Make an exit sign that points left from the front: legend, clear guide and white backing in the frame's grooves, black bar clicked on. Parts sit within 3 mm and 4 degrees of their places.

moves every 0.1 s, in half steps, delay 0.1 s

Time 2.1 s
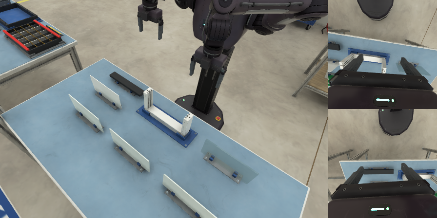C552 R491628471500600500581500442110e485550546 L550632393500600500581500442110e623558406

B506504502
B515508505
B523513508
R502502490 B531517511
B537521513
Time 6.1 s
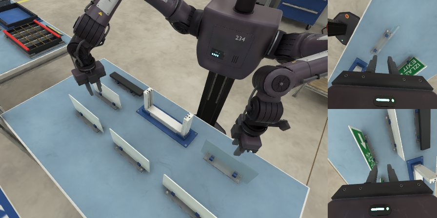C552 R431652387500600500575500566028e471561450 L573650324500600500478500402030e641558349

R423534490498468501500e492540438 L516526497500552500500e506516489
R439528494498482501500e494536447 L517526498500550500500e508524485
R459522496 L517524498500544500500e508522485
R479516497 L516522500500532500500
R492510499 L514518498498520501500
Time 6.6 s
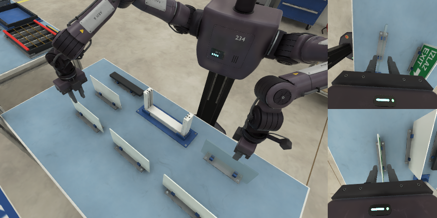C552 R415660385500600500564500577028e469569440 L576657322500600500440500420030e644563346

L513516500
L510512499500502500500e501518492
R503498500 L506508500e499520490
Le498514491
hold
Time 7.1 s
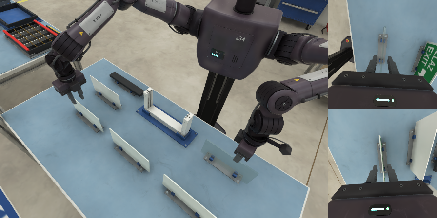C552 R415661385500600500564500577028e469570439 L578661322500600500436500423030e646567344

L503498500
hold
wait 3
R504496502 L504498502
R507494502 L505498503
hold
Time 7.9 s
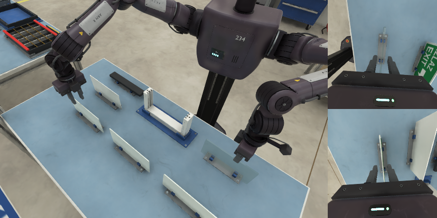C552 R415660385500600500564500577028e469569440 L578660322500600500436500423030e646567344

hold
hold
R503516503503498500488
R503530503
R501536502500500500500 L503500500
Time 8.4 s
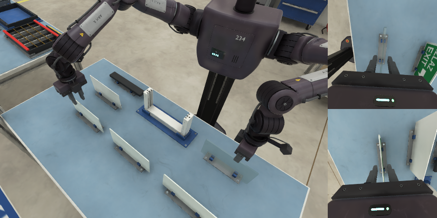C552 R415664385500600501563499577028e468571439 L578660322500600500436500423030e646567344

R503534503
R503524503
R503514503
R503506503
R504500502
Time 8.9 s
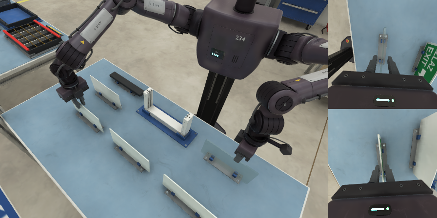C552 R415670386500600500563500577016e467574439 L578660322500600500436500423030e646567344

hold
R504496502500500500484
hold
hold
hold
hold
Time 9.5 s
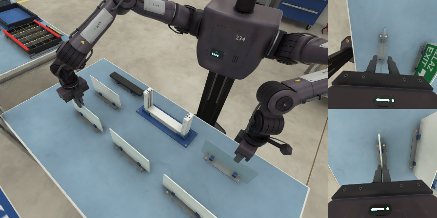C552 R415670385500600500563500577002e467574439 L578660322500600500436500423030e646567344

R504498502
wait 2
R504476502
R504450502
R510420502
R520402504
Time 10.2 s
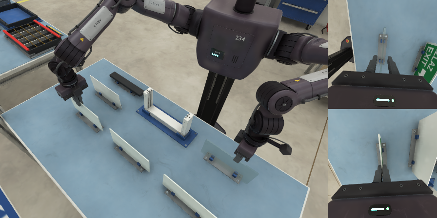C552 R415663385500600500563499577002e469569440 L578660322500600500436500423030e646567344

R538400501
R556408504499500498500
R575420504
R588434504
R597448506500500497500
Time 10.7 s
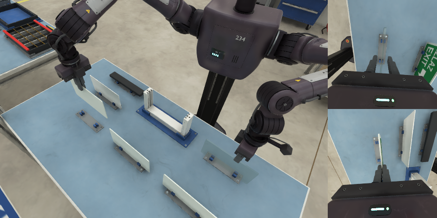C552 R429639386500600499563500577002e476555449 L578660322500600500436500423030e646567344

R605460505
R607470505499500498500
R609476504499500498500
R610482505499500496500
R610486505
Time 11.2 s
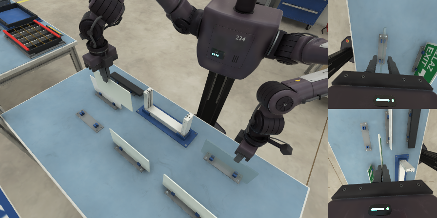C552 R458630387501600499563500577002e478550462 L578660322500600500436500423030e646567344

R610490505
R612494504499500498500
R613496503497500497500
R612498504e498502494
R607500505e500500484
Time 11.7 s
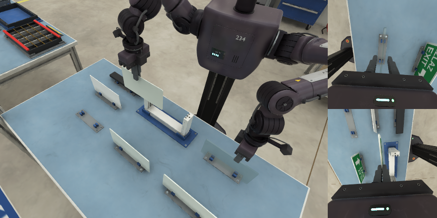C552 R488628388503600498563500577002e479549465 L578660322500600500436500423030e646567344

R602504505
R582506503
R561508503
R537510503
R520510501
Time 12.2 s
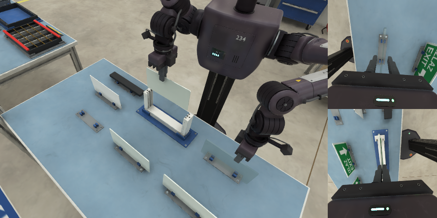C552 R509629389503600498563500577002e480548462 L578660322500600500436500423030e646567344

R508506501
R503502503
hold
R501498502
hold
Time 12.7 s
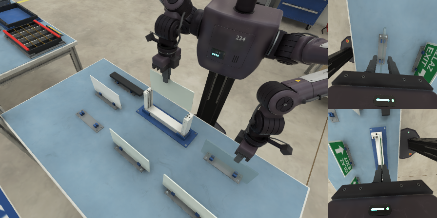C552 R511631389504600498563500577002e480548461 L578660322500600500436500423030e646567344

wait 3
R500500503
hold
hold
R500498503
hold
hold
R501504502 L498516504501500502488
R502508499498502501500 L497530505
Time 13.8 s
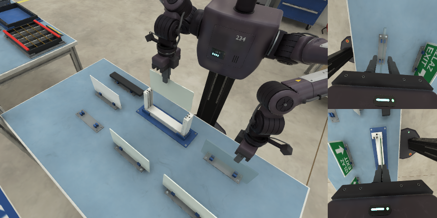C552 R510631389503600497563500577002e480548461 L578662322500600500436500423030e646567344

R502512499 L498530501
R501512502 L500520500
R500512506 L500510503500500500479
R497512508 L501502504
R497512505
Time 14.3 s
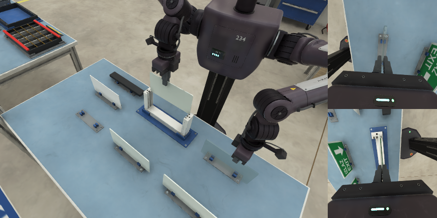C552 R510635389503600497564500577002e479549460 L578667322500600500436500423005e645570342

R501514502501500502500
R504520499504500505500
R506530498504500505500e496510461
R504542499504500505500e485524458
R503550500e485524461
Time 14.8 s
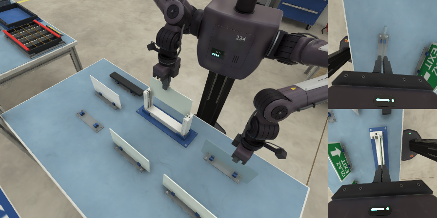C552 R511643388500600500564500577002e477552453 L578667322500600500436500423005e645570343

R501556502e483526465
R503558503e477538467
R501556504e481536472
R500548503e489524475
R501534502e496514480
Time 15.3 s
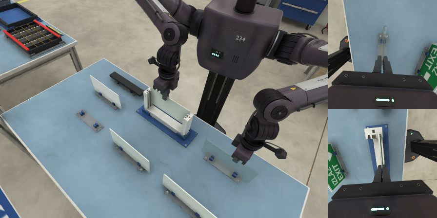C552 R511659388500600500564500577002e472560446 L578667322500600500436500423005e645570342

R501520502e500510484
R501510502
hold
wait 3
L500498503
hold
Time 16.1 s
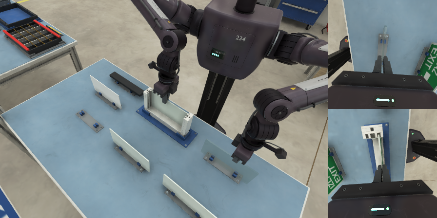C552 R511661388500600500564500577002e472561444 L578667322500600500436500423005e645570342

hold
L500498503
hold
R500500503500500500526 L500494503
R500498503 L501474502
L500450503
L497422505
R501494502 L492402509e498458523
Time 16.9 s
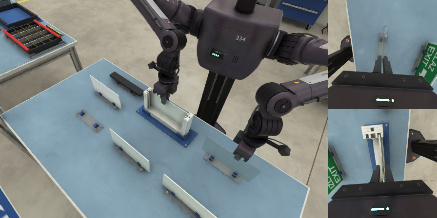C552 R511661388500600500564500577028e472561444 L577657323500600500436500423005e646566345

R500478503 L483394520501500502500e488450529
R494462505 L471398530e476442536
R475454514 L456410543501502502500e463444537
R451454523 L442426555e455446536
R430466532 L431444564501500502500e450458530
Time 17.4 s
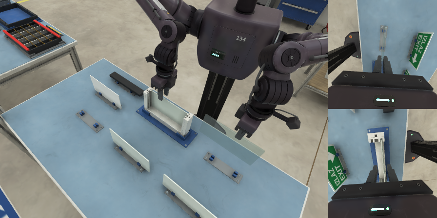C552 R505652390500600500564500577028e471559454 L567632332499600501436500423005e640551355

R414480537e492504570 L425458570e446476520
R406492538e502498567 L424472574501500502500e441488511
R408496537e510490557 L422482575503500503500e437494509
R409498539e513488549 L424490574e434498509
R409498539e515488542 L425496575e431500512
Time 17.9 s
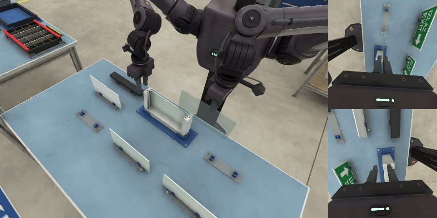C552 R480649400501600500564499577028e472559473 L545625352497600502436500423005e623546359

R408498540e510496533 L423498577503500503500e428502517
R406498538e505502527 L422498575
R406500538e510490515 L425500572
R408500537e511488506 L431502567
R411504537e503498503 L446504554
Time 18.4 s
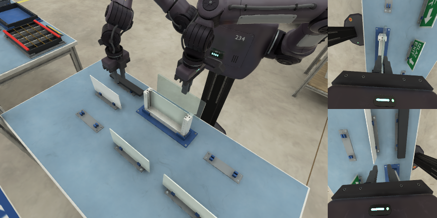C552 R453650411501600500564500577028e474558480 L524625372497600503436500423005e603547366

R414510537e495506497 L463508540
R419518535e489510491 L481510524
R430528532e487514488 L494508511
R450532522 L500504503
R472532514
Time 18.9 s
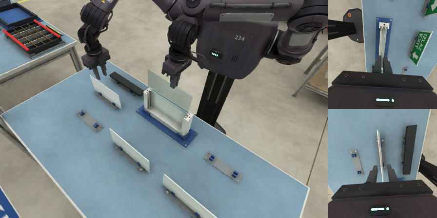C552 R432656420501600500564500577028e472561479 L517628378496600504436500423005e597549369

R490524506 L504498502
R500514503
R503506503
hold
hold
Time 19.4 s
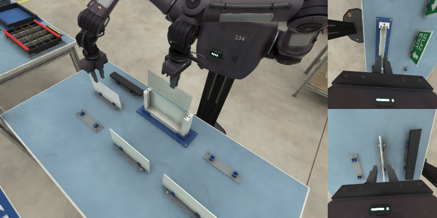C552 R430661420500600500564500577028e471563479 L517628378496600504436500423005e597549369

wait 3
R506496500 L506498500
hold
hold
L504498502
hold
R503500500500500500488
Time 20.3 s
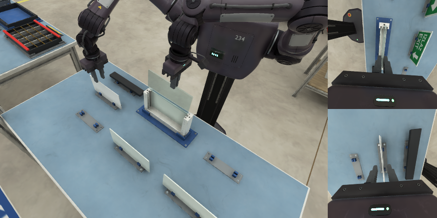C552 R430661420500600500564500577028e471563479 L518628378496600503436500423005e597549369

R503514500 L506504500
R503528500 L506510500
R503528500 L504514502
R503518500498500501484 L504514502
R504508502 L507512499
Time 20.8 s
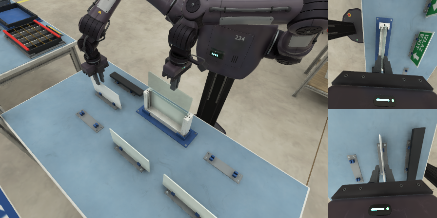C552 R430667420500600500564500577002e469566478 L518631378496600504436500423005e597550367

L509510498
L506510500
L503512500499500498500
L500520503496500495500
L500530506496500495500
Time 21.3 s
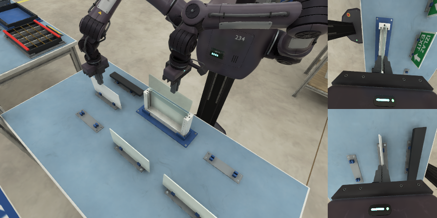C552 R431667420500600500564500577001e469566478 L518635378497600503436500423005e596552366

L500540506496500495500
R504500502 L500546503
L501552502
L503554500
L504550502
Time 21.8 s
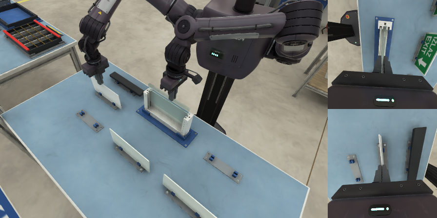C552 R431667420500600500564500577001e469566479 L517649379499600501436500423005e590559364

L504542502e485518497
L503528503
L503516503
L503508500
hold
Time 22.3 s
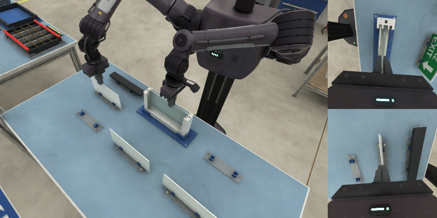C552 R431667420500600500564500577001e469566479 L517657379499600501436500423005e589562363

hold
hold
R503478500 L504498502498500501523
R506452500 L504496502
R509420498 L504496502500500500500
R517402496 L504494502
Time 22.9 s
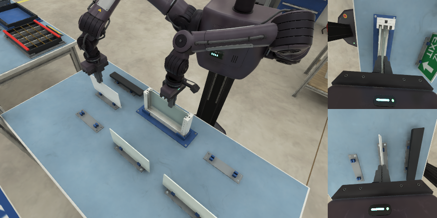C552 R431660420500600500564500577001e472562480 L517657379499600500436500423016e589561363

R534400487499500498500 L506480498
R553408478 L513464491
R569420470 L532458475
R581434465499500498500 L550460457
R590448460 L564472442
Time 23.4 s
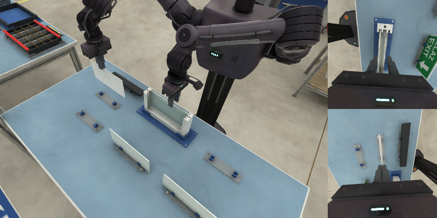C552 R443635414500600499564501577001e479552481 L522649375499600500436500423028e597557361

R594458456500500497500 L571484436e566484472
R597470456499500496500 L576494435e569488475
R598478455 L574498433e567494477
R600482456 L574500433e565498478
R600486456499500498500 L574498433e565500484
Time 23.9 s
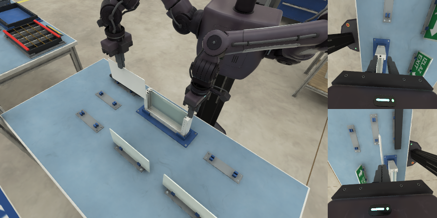C552 R469626401502600498564500577001e482548477 L541646356499600501436500423028e617554353

R601492455497500497500 L577498433e563502488
R600496454 L577500433e560502490
R598498455e501490446 L574500433e557504493
R591502459e496498443 L573502435e554506496
R573506466e497500450 L567504440e546506498
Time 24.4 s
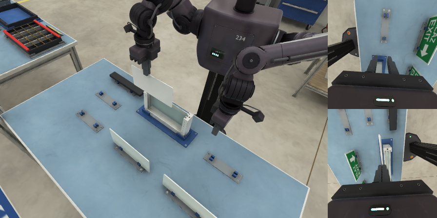C552 R496625389503600498564500577001e483545465 L561647337499600501436500423028e635555351

R553510476e495504457 L558508448
R531510487e491510468 L544510462
R516508494e489512478 L527510477e515516490
R506506500 L513506491e505514490
L503500500
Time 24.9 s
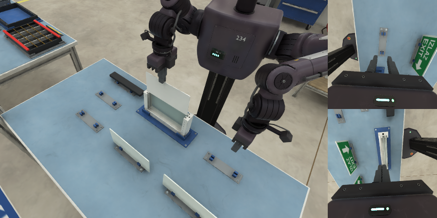C552 R507627384503600497564500577001e482547459 L574649326499600501436500423028e643558349

hold
hold
R501498502
hold
hold
hold
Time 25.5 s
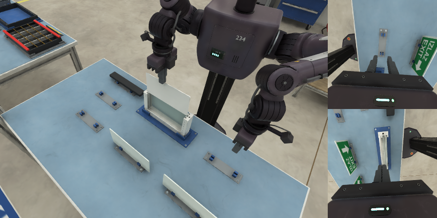C552 R506628384503600497564500577001e481547459 L574649326499600500436500423028e643558349

R500500503 L500500503
hold
R500500503 L500498503
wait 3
R503502503
R503506503
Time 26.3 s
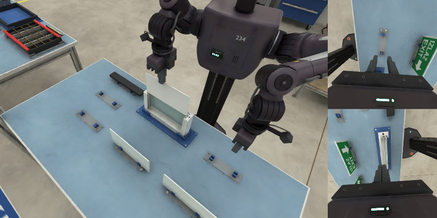C552 R506628384503600497564500577001e481547459 L573649326499600500436500423028e643558349

R501510502
R501512502
R498512504
R497512505
R498512504
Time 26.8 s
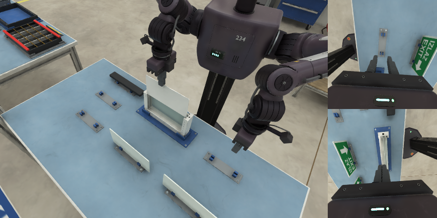C552 R506632384504600497564500577001e480548458 L573649326499600500436500423028e643558349

R501514502501500502500
R504522499504500505500
R507530499504500505500e496510464
R506540500504500505500e484522463 L501500502
R503548500e484522466
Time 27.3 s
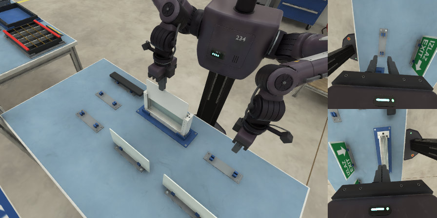C552 R507640383501600500564500577001e478551452 L573649326499600500436500423028e643558349

R503554500e484526469
R501554502e477536470
R503550503e479534473
R501544502e489524478
R501532502
